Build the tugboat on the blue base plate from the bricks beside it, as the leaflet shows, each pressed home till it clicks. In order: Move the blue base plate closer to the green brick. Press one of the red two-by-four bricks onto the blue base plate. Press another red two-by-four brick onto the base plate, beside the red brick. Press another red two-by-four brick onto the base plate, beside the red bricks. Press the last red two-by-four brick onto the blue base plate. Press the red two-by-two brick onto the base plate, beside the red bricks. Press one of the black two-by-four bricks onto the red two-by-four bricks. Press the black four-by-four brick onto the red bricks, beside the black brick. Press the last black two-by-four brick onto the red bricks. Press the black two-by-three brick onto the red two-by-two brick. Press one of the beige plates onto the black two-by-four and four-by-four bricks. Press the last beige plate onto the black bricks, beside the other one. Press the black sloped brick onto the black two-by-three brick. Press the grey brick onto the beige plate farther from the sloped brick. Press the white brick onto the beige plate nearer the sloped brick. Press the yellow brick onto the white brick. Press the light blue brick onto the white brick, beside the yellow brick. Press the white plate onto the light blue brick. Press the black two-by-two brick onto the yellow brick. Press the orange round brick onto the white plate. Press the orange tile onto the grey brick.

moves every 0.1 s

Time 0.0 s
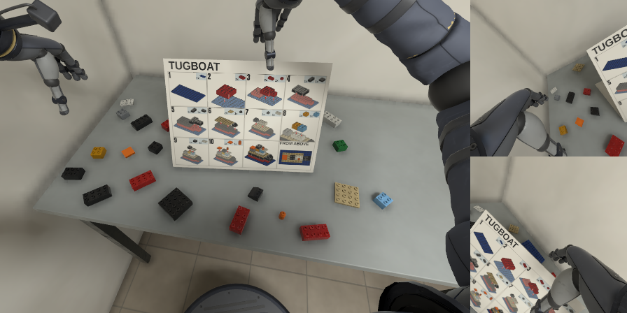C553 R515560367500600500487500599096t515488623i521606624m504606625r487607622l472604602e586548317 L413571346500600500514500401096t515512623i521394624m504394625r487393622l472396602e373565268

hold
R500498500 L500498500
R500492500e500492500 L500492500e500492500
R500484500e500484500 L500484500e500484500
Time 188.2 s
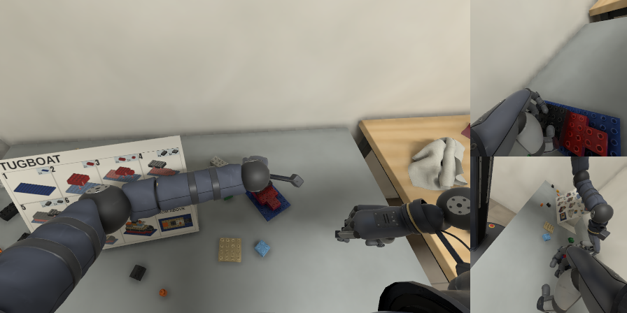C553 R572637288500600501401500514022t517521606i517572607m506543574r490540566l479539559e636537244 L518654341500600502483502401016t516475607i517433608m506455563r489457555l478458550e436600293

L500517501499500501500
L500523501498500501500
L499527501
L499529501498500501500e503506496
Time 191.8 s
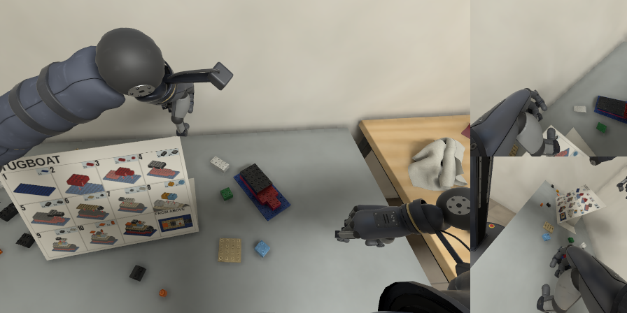C553 R572638288500600500401500514022t517521606i517572607m506543574r490540566l479539559e635537244 L471581334500600501496501400023t516479607i516427608m506456574r490460566l478461560e398564295

L456471494499498500500e465477478
L454477493500498500500e465489473
L451485493500498500500e466494468
L449492493499498500500
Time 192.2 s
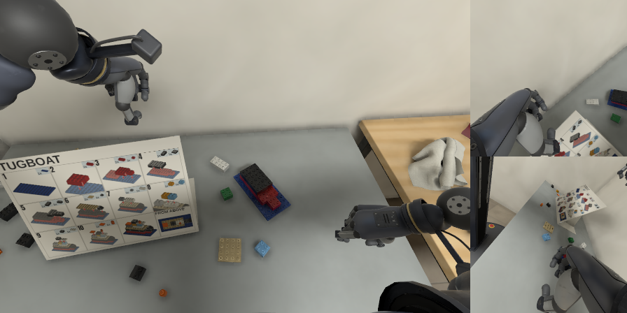C553 R572637288500600500401500514022t517521606i517572607m506543574r490540566l479539559e635537243 L450572331500600501499501400023t516479607i516427608m506456574r490460566l478461560e383557283

L448498493499498500500
L449504493500498500500
L455509494500498500500
L463513495
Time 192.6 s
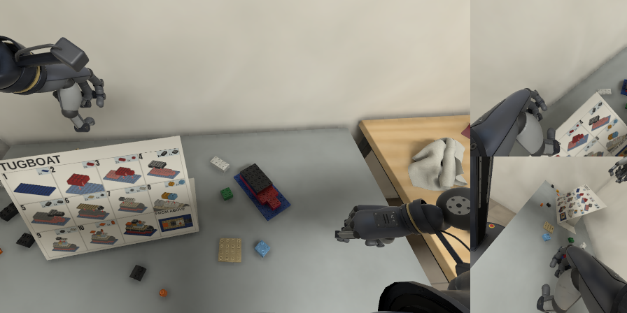C553 R572638288500600500401500514022t517521606i517572607m506543574r490540566l479539559e636537244 L430574329501600500502500400023t516479607i516427608m506456574r490460566l478461560e369558264

L475517497500499501500
L487518498500498501500
L495512499
hold
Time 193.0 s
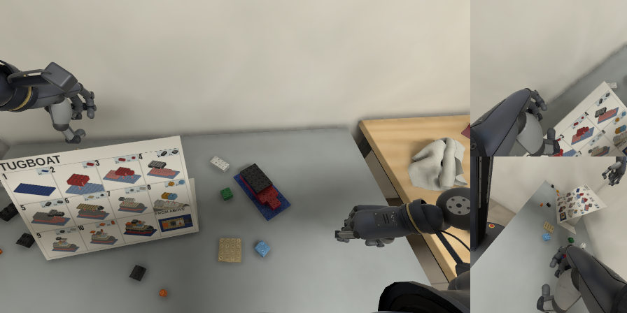C553 R572638288500600500401500514022t517521606i517572607m506543574r490540566l479539559e636537244 L424580328500600500504500400023t516479607i516427608m506456574r490460566l478461560e366560255

hold
hold
B504500500
B516500500
B532500500
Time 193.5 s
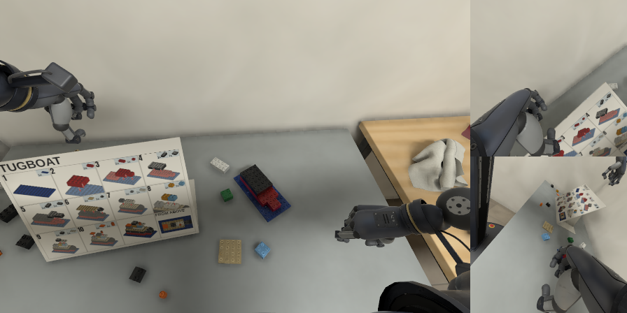C552 R572637288500600501401500514022t517521606i517572607m506543574r490540566l479539559e635537245 L424580328500600501504501400023t516479607i516427608m506456574r490460566l478461560e365560257

B543500500
B546500500
B541500500
B528500500
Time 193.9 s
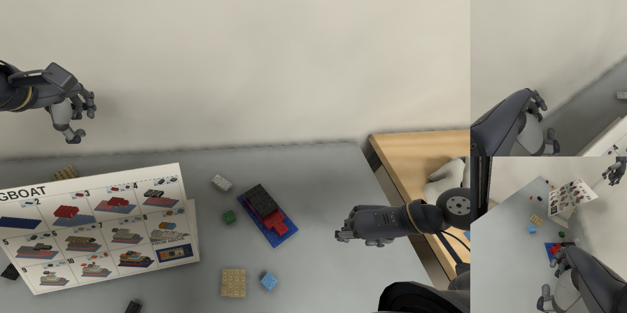C553 R572638287500600500401500514022t517521606i517572607m506543574r490540566l479539559e636537242 L424581327500600500504500400023t516479607i516427608m506456574r490460566l478461560e366560253

L501497494 B512500500
hold
hold
hold
